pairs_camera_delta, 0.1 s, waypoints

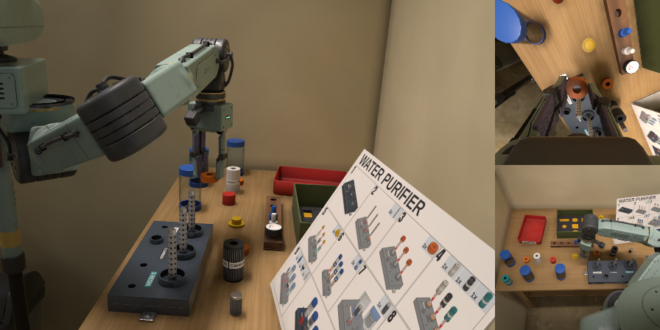R -82 9 1012, -3 95 30, 90 16 -42, 36. Base. Camera 459, 4 -96 -29

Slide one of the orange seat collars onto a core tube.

position x=-18 y=-2 z=-46 rotation rx=-0.3 ry=-3.4 rz=-0.4 grip=-36 | base forward=+0 left=+0 turn_left=+0.0
